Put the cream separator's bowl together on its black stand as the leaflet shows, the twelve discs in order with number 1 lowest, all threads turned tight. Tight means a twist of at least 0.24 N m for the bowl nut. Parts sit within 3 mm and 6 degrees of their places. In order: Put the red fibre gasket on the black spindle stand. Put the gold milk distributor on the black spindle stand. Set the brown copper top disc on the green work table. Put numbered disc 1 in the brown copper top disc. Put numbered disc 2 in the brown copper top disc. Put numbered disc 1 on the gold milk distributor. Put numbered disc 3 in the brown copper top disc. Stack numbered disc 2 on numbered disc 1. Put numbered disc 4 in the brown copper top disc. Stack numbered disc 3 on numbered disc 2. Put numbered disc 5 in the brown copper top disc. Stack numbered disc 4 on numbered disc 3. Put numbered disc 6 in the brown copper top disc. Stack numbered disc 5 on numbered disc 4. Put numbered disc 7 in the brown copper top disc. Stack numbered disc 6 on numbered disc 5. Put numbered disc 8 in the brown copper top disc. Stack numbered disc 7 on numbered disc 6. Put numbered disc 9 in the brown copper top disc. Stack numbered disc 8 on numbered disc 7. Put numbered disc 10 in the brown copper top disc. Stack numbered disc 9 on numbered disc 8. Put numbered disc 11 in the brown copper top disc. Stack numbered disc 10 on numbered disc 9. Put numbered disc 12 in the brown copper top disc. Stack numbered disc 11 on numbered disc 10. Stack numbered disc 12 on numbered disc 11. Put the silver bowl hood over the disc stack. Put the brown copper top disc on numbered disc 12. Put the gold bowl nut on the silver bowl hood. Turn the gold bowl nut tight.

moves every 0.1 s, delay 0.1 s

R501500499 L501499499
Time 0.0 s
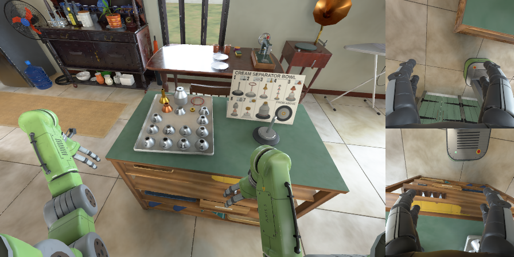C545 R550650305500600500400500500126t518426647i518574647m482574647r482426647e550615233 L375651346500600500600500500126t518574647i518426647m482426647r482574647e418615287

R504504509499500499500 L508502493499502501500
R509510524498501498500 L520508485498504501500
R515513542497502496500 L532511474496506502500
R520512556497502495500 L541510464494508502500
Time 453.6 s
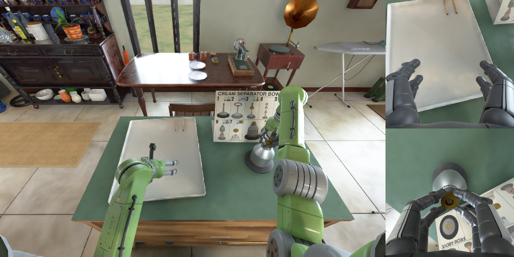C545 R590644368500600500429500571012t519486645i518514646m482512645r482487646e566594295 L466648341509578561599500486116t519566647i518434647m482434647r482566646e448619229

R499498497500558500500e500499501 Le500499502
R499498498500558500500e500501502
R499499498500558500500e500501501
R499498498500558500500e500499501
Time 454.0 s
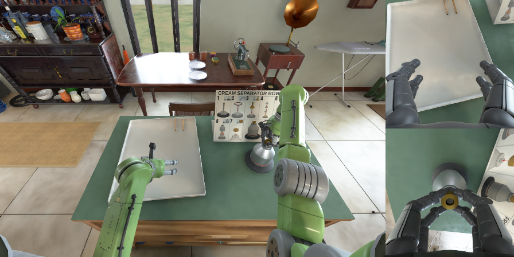C545 R590643368500600500504500600012t519486645i518514646m482513645r482487646e566593295 L466648341509578561599500486116t519566647i518434647m482434647r482566646e448618229

R498498498500558500500e500500501
R499499498500558500500e500501500
R499499498500558500500e500500501
R499498498500558500500e500500501
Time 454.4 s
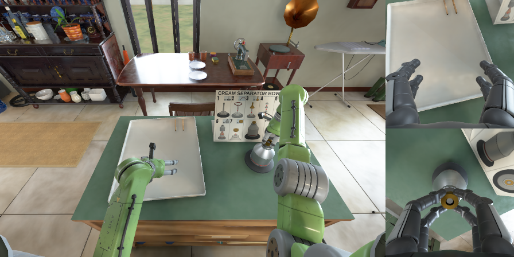C545 R590643368500600500576500565012t519486645i518514646m482513645r482487646e566593295 L466648342509578561599500486116t519566647i518434647m482434647r482566646e448618229

R499498498500558500500e500500501
R499499498500558500500e500500501
R499499498500559500500e500500501
R499498498500556499500
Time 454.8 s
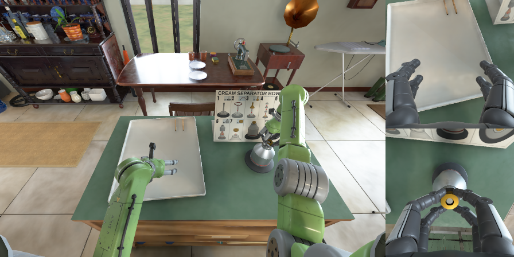C545 R590643368500600500599500488012t519486645i518514646m482513645r482487646e567593295 L466648342509578561599500486116t519566647i518434647m482434647r482566646e448618229

R499498498500542499500
R499498498500526500500e500500501 Le500499501
R499498498500512500500
hold
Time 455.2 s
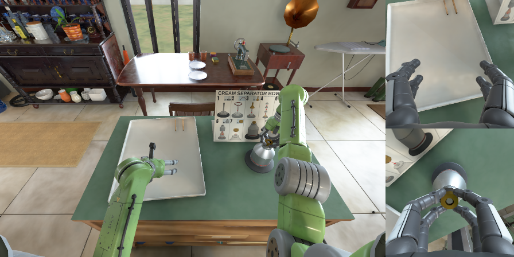C545 R590643368500600500579500439012t519486646i518514646m482512645r482487646e567592295 L466647342509578561599500486116t519566647i518434647m482434647r482566646e448617229

hold
hold
R499498499500498500500t500504498i500492497m500494498r500508497
R499498499500497500500t500501500i500499500m500499500r500501500
R499498498500495500500t500499500i500501500m500501500r500499500
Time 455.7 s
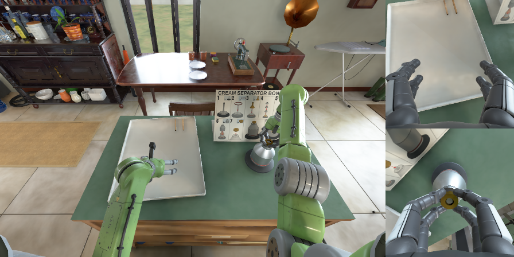C545 R590643368500600500579499439013t519486646i518515646m482513646r482486646e567592296 L466647342509578561599500486116t519566647i518434647m482434647r482566646e448617229

R499499498501491500500t500498500i500501500m500502500r500499500
R499499499500473500500t500498499i500502499m500502499r500499499
R499499499500455500500t499497500i500502500m500503500r500498500
R499499499500445500500t499493500i500506499m500508500r500493499
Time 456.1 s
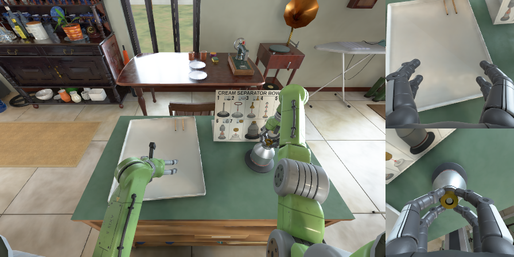C545 R590643368500600500593500462019t519483645i518518646m482515645r482484647e567594296 L466647342509578561599500486116t519566647i518434647m482434647r482566646e448617229

R499499499500444500500t499493501i500505500m500509501r500493500
R499500499500443500500t500497501m500506501r500495500
R500499499500443500500
R500499499500443500500
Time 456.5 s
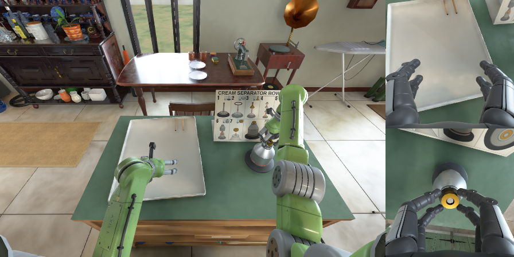C545 R590643368500600500591500541030t518477647i518523646m482523646r482478646e567598296 L466647342509578561599500486116t519566647i518434647m482434647r482566646e448617229

R500499499500443500500
R499499498499443500500
R499499498499444500500
R499499499500443500500e501502501
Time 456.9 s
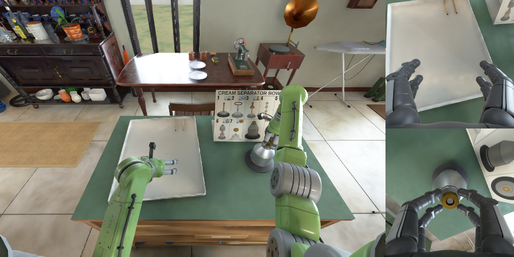C545 R590643368501600500534500594029t519477647i518523646m482523647r482477646e567601297 L466647342509578561599500486116t519566647i518434647m482434647r482566646e448617229

R500500499500443501500
R500499499500443500500e501501501
R500500499500443500500e500501502
R499499499500443500500e500499501
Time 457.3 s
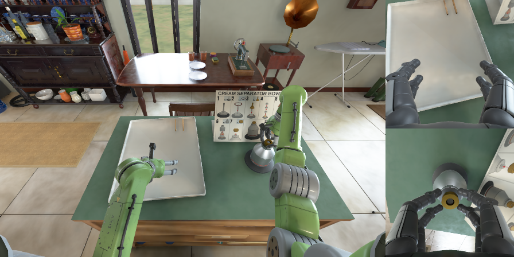C545 R590643368500600500455500589029t519477647i518523646m482523647r482477646e567602298 L466648342509578561599500486116t519566647i518434647m482434647r482566646e448618229

R499499499500443500500e500498501
R499499499500444500500
R499499498500443500500e500500501 Le500501501
R499499498500443500500e500500501
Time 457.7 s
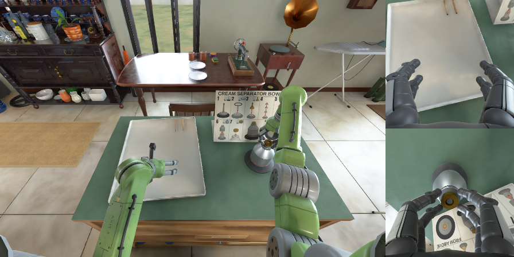C545 R590644368500600500404500529029t519477647i518523646m482523647r482477646e567602298 L466648342509578561599500486116t519566647i518434647m482434647r482566646e448618229

R499499499500443500500e500500501
R500499499500443500500e500501502
R500499499500443500500e500499501
R499499499500443500500e500499501
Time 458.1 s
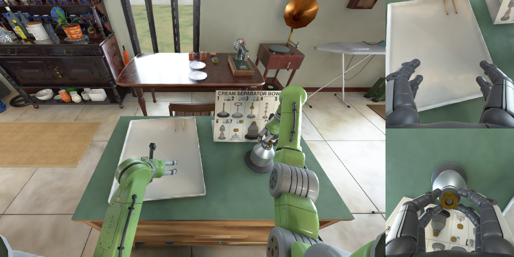C545 R590643368500600500413500451029t519477647i518523646m482523647r482477646e567602298 L466648342509578561599500486116t519566647i518434647m482434647r482566646e448618229

R499499499500443500500e499500501
R499499499501443500500e500501501
R499499499501443500500
R500499498500443500500
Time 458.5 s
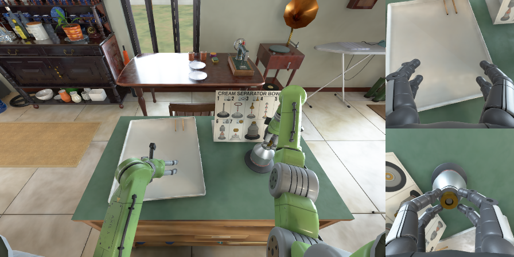C545 R590643368500600500475500403029t519477647i518523646m482523647r482477646e567603298 L466648342509578561599500486116t519566647i518434647m482434647r482566646e448618229

R500499498500445500500
R500499499500459500500
R499499499500474500500
R499499499500488500500
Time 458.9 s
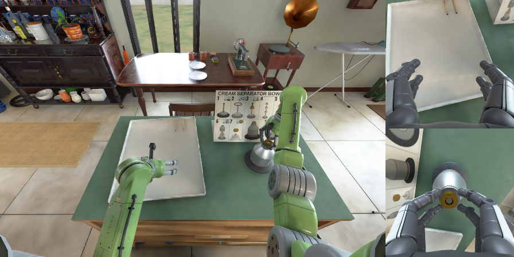C545 R590644368500600500541500409029t519477647i518523646m482523647r482477646e568605299 L466648342509578561599500486116t519566647i518434647m482434647r482566646e448618229

hold
hold
R499499499500502500500t500503500i500498500m500497500r500502500
R499499499500503500500t500505500i500496500m500495500r500505500
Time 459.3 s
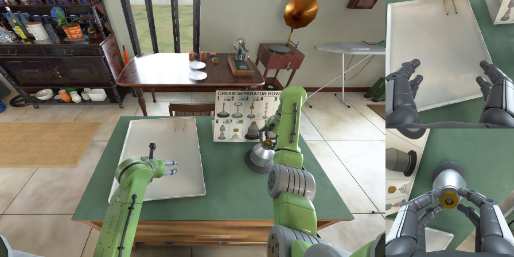C545 R590643368500600500547500412029t519478647i518523646m482523647r482477646e568605299 L466648342509578561599500486116t519566647i518434647m482434647r482566646e448618229

R499499500500503500500t500505500i500496500m500495500
R500499499500503500500t500505500i500496500m500495500r500505500
R500499499501503500500t500505500i500496500m500495500r500505500
R500499499501504500500t500501500i500496500m500495500r500505500
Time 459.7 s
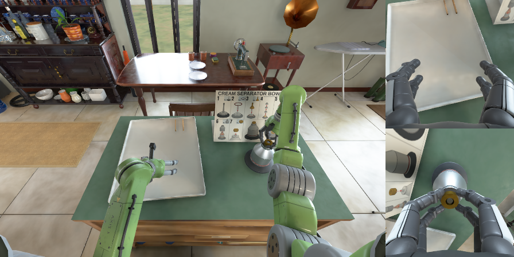C545 R590643368500600500543500410019t519483647i518518646m482518647r482483646e568605299 L466648342509578561599500486116t519566647i518434647m482434647r482566646e448618229

R499499498500506500500t500499500i500496500m500495500r500502500
R499499498500511500500t500503499i500498499m500497499r500503499
R499499499500528500500t500509497i500493497m500492496r500509496
R499499499500545500500t500513495i500488495m500487494r500514494
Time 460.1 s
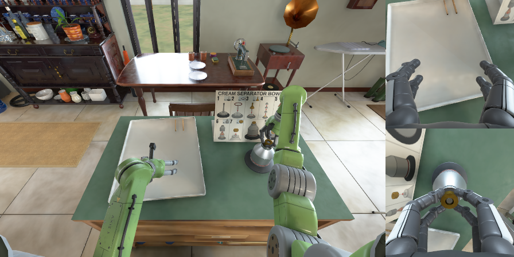C545 R590643368500600500531500405016t519484647i518516646m482515647r482485647e567604298 L466648342509578561599500486116t519566647i518434647m482434647r482566646e448618229

R499499499500553500500t500510496i500490496m500489495r500512495
R499498498500555499500t499510496i500488496m500488495r500512495
R499498498500556499500t499511496i500486495m500486495r500513495
R499498498500555500500m500486494r500514494
